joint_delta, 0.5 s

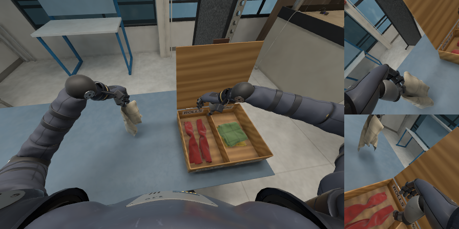R joints 74 60 -87 117 65 -48 21, 498 -172 232, 0 0 -100, 75 66 0, 47, tips 15 16 124, 21 77 125, 4 78 125, -12 78 122, -27 80 110. L joints 31 46 -22 128 45 -93 31, 484 228 293, 0 0 -100, -97 22 0, 0, tips 16 -45 122, 21 -58 125, 4 -54 124, -12 -51 122, -28 -54 109. Torso joints 835. Base. Head 0 54. Camera 124 1 716, 58 0 -81, 0 -100 0

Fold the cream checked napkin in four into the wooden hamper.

R499501500499500501499501t500500500i500500500m500500500r500500500l500500500 L501499499501499499501501t502492497i499508497m500501500r500500500 B500500633 E500500
